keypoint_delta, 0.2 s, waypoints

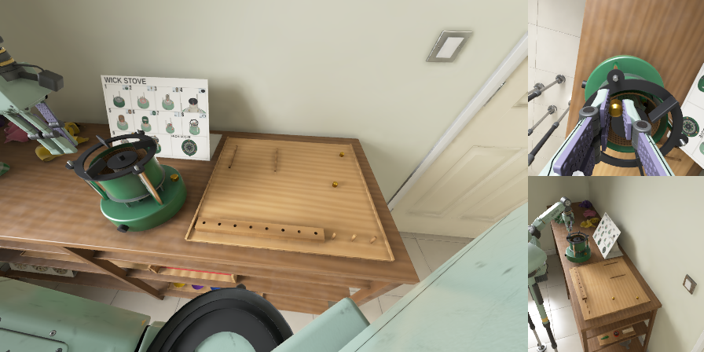R -444 245 338, 1 100 0, -15 0 99, 15. Base. Head -28 46. Camera 506, 0 72 69, 100 0 0

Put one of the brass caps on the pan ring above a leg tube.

R478503496497500507499500493 B500500500
